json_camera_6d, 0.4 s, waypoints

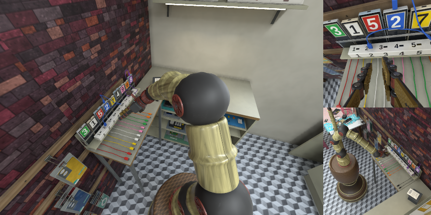R -245 54 786, -73 48 48, 19 -53 82, 22. Base. Camera 765, 0 -70 -72
{"arm": {"position": [-0.245, 0.054, 0.786], "rotation": [-0.653, -0.696, -0.299, 0.193, -0.535, 0.823], "gripper": 0.022}, "base": [0.000, 0.000, 0.000]}

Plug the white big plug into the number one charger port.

{"arm": {"position": [-0.197, 0.108, 0.786], "rotation": [-0.913, -0.407, -0.015, 0.246, -0.579, 0.777], "gripper": 0.022}, "base": [0.000, 0.000, 0.000]}
